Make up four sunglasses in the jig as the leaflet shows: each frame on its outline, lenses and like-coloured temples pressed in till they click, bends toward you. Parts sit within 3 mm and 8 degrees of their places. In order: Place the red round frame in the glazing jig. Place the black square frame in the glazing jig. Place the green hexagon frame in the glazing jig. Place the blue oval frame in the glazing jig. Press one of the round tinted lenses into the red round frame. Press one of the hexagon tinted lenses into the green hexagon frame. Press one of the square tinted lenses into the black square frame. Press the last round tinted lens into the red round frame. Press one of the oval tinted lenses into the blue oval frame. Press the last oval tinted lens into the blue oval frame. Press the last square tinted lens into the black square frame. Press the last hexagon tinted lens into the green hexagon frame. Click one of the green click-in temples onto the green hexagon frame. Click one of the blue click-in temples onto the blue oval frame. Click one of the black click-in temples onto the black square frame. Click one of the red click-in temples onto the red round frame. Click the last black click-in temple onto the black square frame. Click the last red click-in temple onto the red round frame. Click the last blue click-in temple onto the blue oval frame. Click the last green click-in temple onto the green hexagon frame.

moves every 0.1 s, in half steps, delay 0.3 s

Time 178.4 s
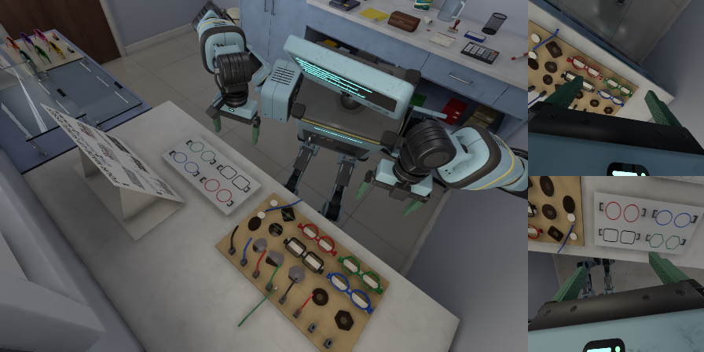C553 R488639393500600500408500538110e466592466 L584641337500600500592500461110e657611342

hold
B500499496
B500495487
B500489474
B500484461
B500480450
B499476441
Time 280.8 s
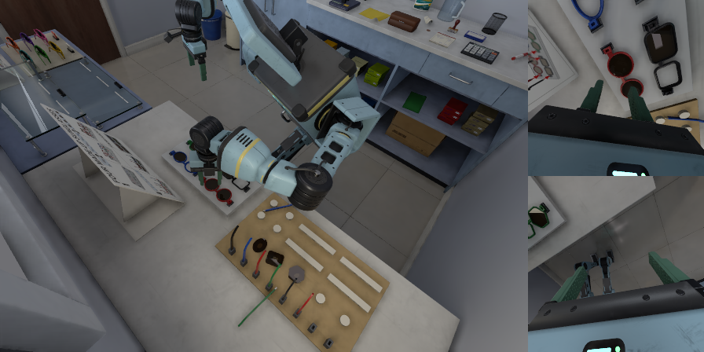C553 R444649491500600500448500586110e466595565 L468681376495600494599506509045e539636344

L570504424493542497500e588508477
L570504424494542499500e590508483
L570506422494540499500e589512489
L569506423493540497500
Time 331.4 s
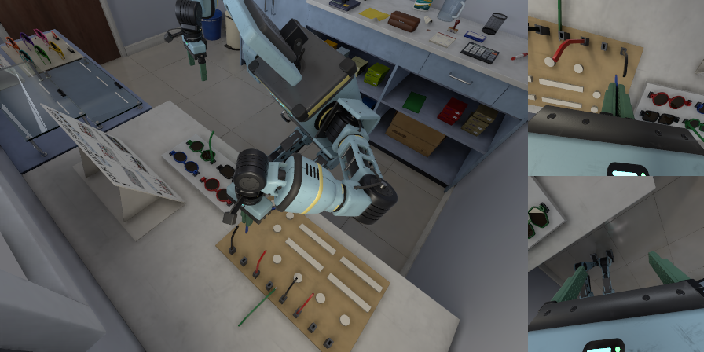C553 R444649491500600500448500586110e466594565 L496663337497600496426501567004e572632335

L436508588
L436506588502500499500
L436506588
L435506589502500499500e420488542
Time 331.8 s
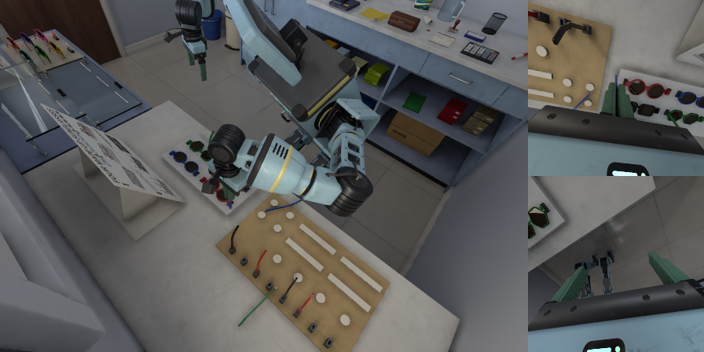C553 R444649491500600500448500586110e466594565 L482665357498600497426501567004e558629339

L435506589e421486548
L435506589e426488552
L438508587502500499500
L444508578
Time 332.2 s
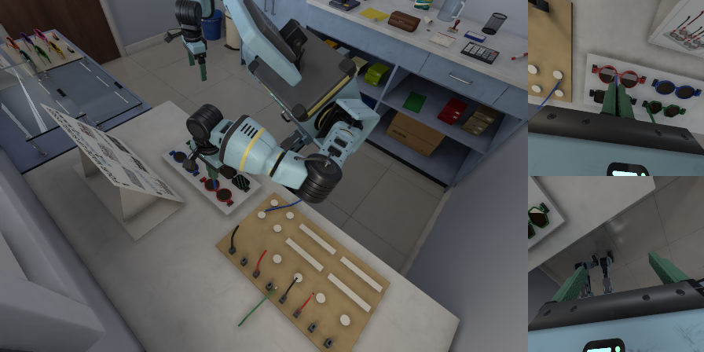C553 R444649491500600500448500586110e466594565 L468666377500600498426501567004e540627346

L452510566
L470518542501500502500
L488524518
L497516502
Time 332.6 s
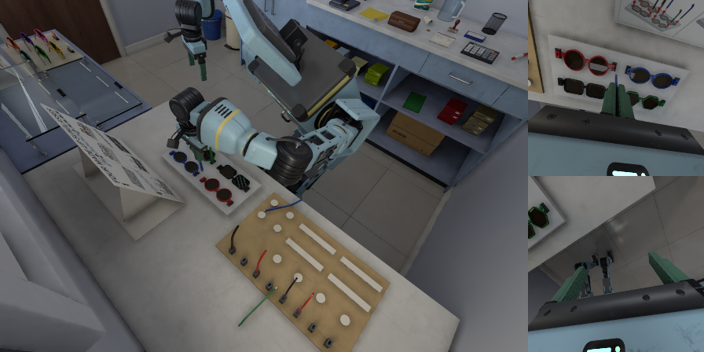C553 R444649491500600500448500586110e466594565 L455668395501600499426501567004e524625359

hold
hold
hold
L500500500
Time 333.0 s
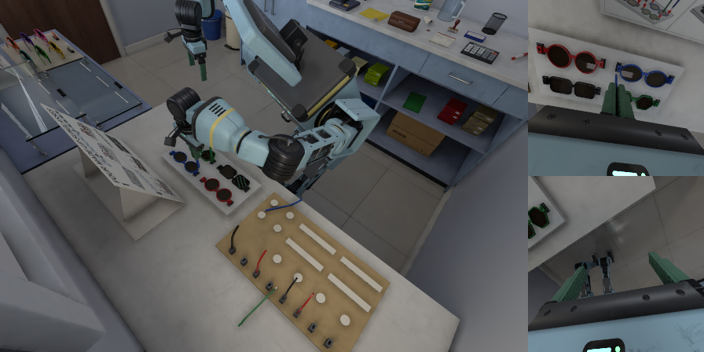C553 R444649491500600500448500586110e466594565 L452672399500600500426500567004e519627362

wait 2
L492500496
L484502491501500502500
L484506491
L487506492
L495508496
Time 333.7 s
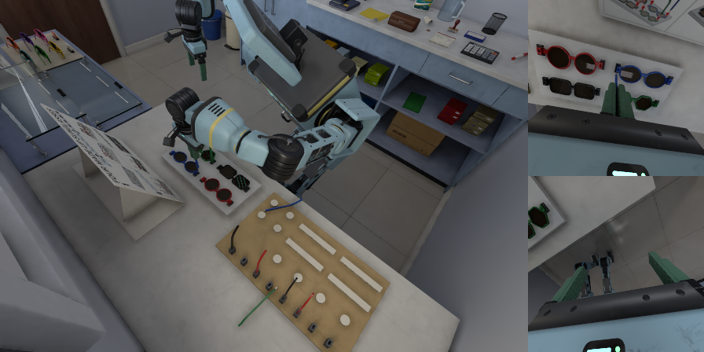C553 R444649491500600500448500586110e466594565 L451672398500600500426500567004e519627363

L499510498
L499514498
L500518500
L500522500
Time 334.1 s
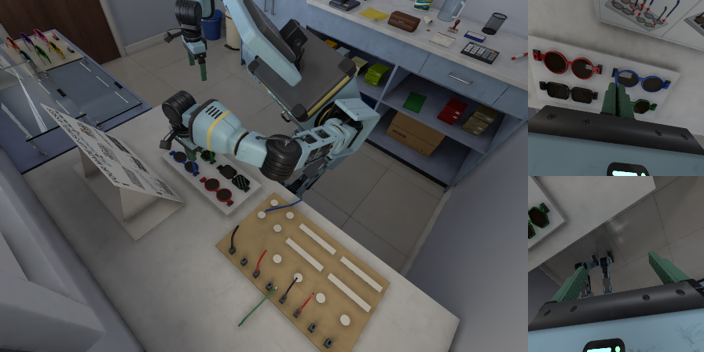C553 R444649491500600500448500586110e466594565 L449673397500600500426500567004e518628363

L500520500
L498524501
L498528501
hold
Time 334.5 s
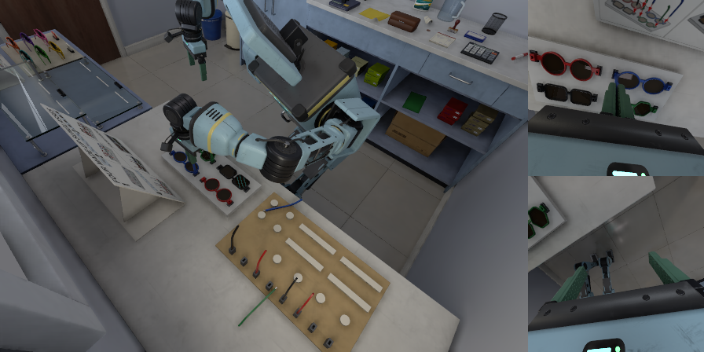C553 R444649491500600500448500586110e466594565 L449675397499600500426499567004e518629363

hold
L500522500
L500514500
L500508500
L500504500502502499520
L500502500
L500500500500500500500
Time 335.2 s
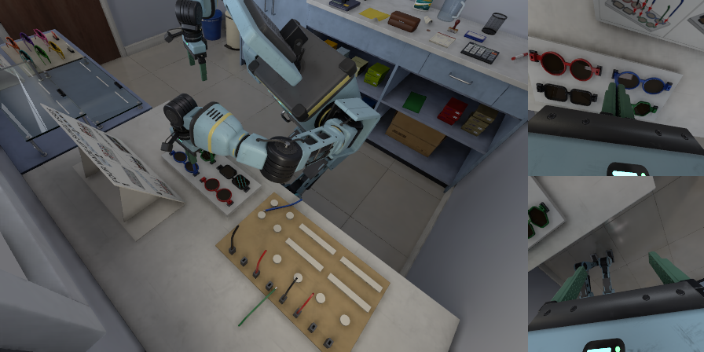C553 R444649491500600500448500586110e466594565 L449675397499600500426499567004e518630363

hold
L499498498500500500514
L493494483
L492490462
